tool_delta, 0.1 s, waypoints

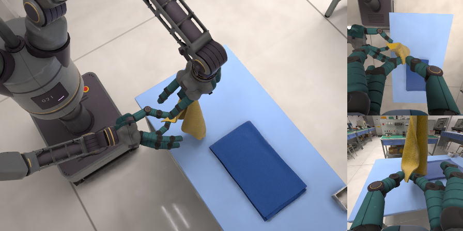R -104 1414 555, 89 22 39, 41 -1 -91, 0, tips 0 -15 233, 37 124 232, 0 13 236, -37 124 232. L 22 1172 576, -13 98 18, 83 0 56, 0, tips 0 15 232, 37 -125 232, 0 -13 236, -37 -124 232. Camera 2396, -4 93 37, 100 5 0

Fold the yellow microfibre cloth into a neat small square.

R514477488505487499500t500519492i500500500m500472487r500500500 L516517508506505478500t500483492m500528487
